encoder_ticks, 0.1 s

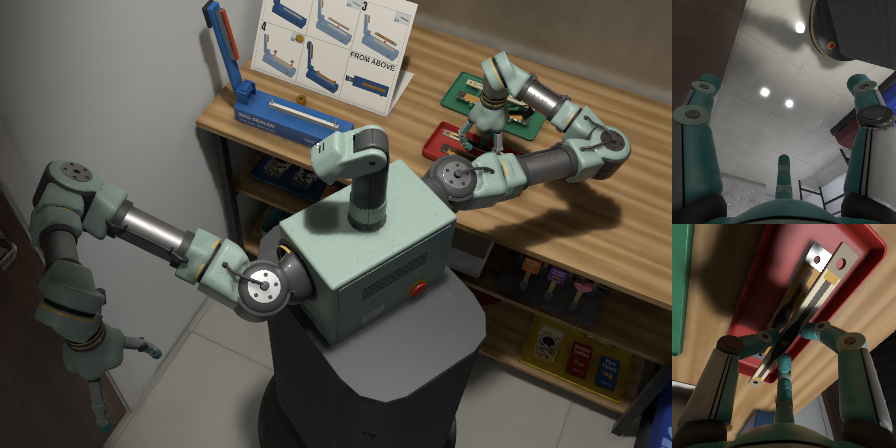R joints 109 111 -98 130 -134 127 40, 216 -506 852, 0 0 -100, -42 91 0, 32, tips 0 -14 146, 25 15 147, -25 15 147. L joints 116 31 45 125 10 125 58, 47 502 1051, 0 0 -100, 0 -100 0, 142, tips 0 82 147, 71 -41 147, -71 -41 147. Torso joints 245. Camera -587 496 2187, 49 -34 -80, -57 -82 1
3291,3305,928,3522,526,3488,2505,32,0,-14,146,25,15,147,-25,15,147,3362,2399,2562,3467,2161,3474,2710,142,0,82,147,71,-41,147,-71,-41,147,245

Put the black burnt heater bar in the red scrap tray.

3286,3312,924,3522,522,3479,2503,18,0,-3,142,24,9,146,-24,10,146,3363,2399,2562,3467,2161,3474,2710,142,0,82,147,71,-41,147,-71,-41,147,245
